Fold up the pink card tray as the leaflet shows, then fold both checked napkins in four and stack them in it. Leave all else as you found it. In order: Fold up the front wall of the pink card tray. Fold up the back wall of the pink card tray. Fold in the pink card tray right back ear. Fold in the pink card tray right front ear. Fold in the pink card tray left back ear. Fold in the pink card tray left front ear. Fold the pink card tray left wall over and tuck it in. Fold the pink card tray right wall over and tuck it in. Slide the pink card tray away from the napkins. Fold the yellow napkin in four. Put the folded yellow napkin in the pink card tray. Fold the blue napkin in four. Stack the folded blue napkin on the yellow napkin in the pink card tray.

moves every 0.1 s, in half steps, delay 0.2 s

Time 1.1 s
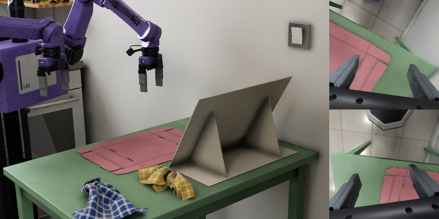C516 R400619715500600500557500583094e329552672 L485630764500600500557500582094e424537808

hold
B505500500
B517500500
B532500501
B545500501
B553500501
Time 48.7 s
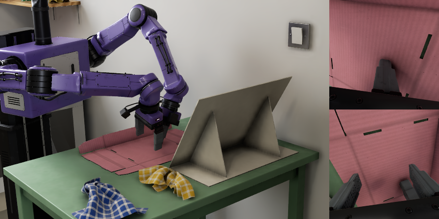C516 R482658689496596528440476576094e403593653 L489670714467590474573543554000e479563781

R492514513492500494500
R492516513492500494500
R493516511494500494500
R496514508494500496500
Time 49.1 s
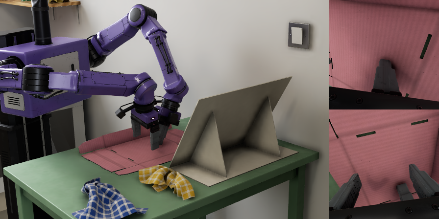C516 R479660692501597523439482577094e401592652 L489670714467590474573543554000e479563781

hold
hold
hold
R502502499
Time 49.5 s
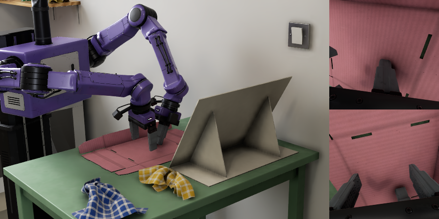C516 R478662694503598520439487578094e401591652 L489670714467591474573543554000e479563781

L499526503
hold
L499528503
hold
L499530503
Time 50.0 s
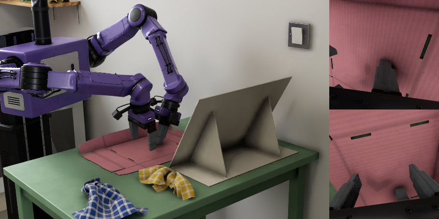C516 R478662694503598520439487578094e401591651 L490670714467590473573543554000e479563781

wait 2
R510506492499498503500
R517510482494498502500
R530516465487494504500
R544520448480492504500e535512530
R553526436477490508500e543518540
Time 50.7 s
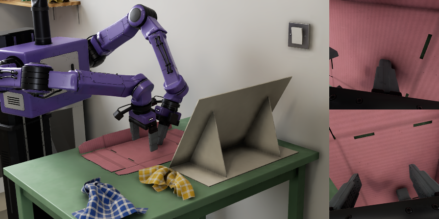C516 R480663691502599516438489577094e403592653 L490670714467590474573543554000e479563781

R554530436478492505500e540526539
R544534448484494503500
R530532463490496501500
R518526479
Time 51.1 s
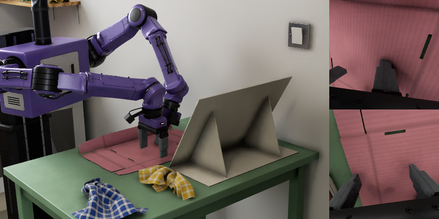C516 R488667681498600504434496575094e410595660 L490670714466590474573543554000e479563781

R509518491498500501500
R504512499
R501508502
R499506504
